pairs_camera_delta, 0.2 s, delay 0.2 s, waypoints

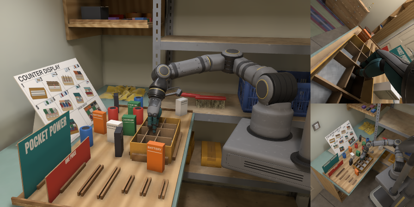R -3 96 950, -2 96 28, -32 26 -91, 0, tips 13 32 105, 14 43 105, 6 37 55. Base. Camera 461, 1 -95 -32

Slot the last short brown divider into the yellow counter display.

position x=+0 y=+7 z=+2 rotation rx=+0.1 ry=-0.1 rz=+0.0 thumb thumb_x=+2 thumb_y=+8 thumb_z=-2 index index_x=+0 index_y=-4 index_z=-1 middle middle_x=+0 middle_y=+0 middle_z=+0 | base forward=+0 left=-1 turn_left=+0.0
